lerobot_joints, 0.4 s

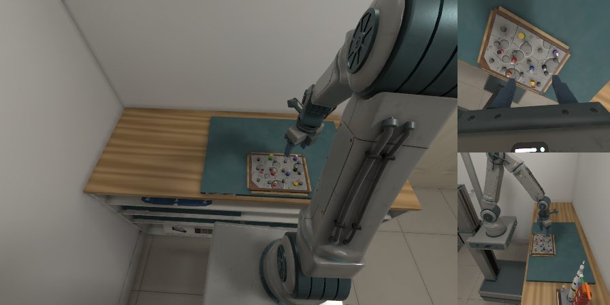R joints -4 16 -11 128 6 36 -46, 437 -36 179, 0 1 -100, 57 -82 0, 64. Torso joints 535. Base. Camera -4 157 756, 57 6 -82, 10 -99 0
{"j1.pos": -3.9, "j2.pos": 16.0, "j3.pos": -10.7, "j4.pos": 127.7, "j5.pos": 5.6, "j6.pos": 36.5, "j7.pos": -46.0, "grip.pos": 58, "t1.pos": 535.1, "forward.pos": 0.0, "left.pos": 0.0, "turn_left.pos": 0.0}

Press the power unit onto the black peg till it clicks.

{"j1.pos": -9.2, "j2.pos": 10.7, "j3.pos": -10.0, "j4.pos": 126.6, "j5.pos": 2.8, "j6.pos": 43.0, "j7.pos": -37.7, "grip.pos": 100, "t1.pos": 535.0, "forward.pos": 0.0, "left.pos": 0.0, "turn_left.pos": 0.0}
